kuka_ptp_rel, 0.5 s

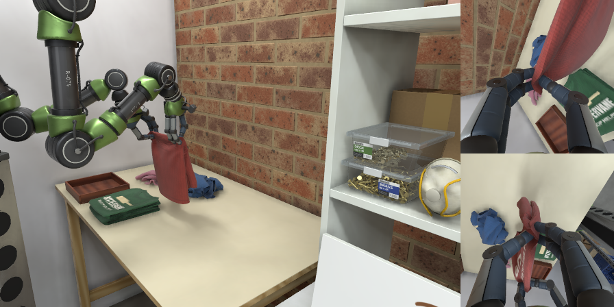R joints 26 -11 139 12 -89 165, 387 -345 312, 0 -1 -100, -99 13 0, 0, tips 0 -13 144, 12 3 146, -12 2 146. L joints -54 15 104 5 -108 44, 445 -205 311, 66 -28 -69, -72 2 -69, 1, tips 0 9 144, 12 -10 146, -12 -8 146. Torso joints 789. Base. Camera -629 -931 587, 90 34 -27, 36 -93 0

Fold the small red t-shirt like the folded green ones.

R: PTP_REL {A1 0.21, A2 -0.17, A3 0.21, A4 0.16, A5 -0.01, A6 -0.14}
L: PTP_REL {A1 -0.18, A2 -0.07, A3 0.16, A4 -0.10, A5 -0.06, A6 0.14}
L: GRIP(0.0)
SET_base({forward 88.2, left 104.2, turn_left -4.13})
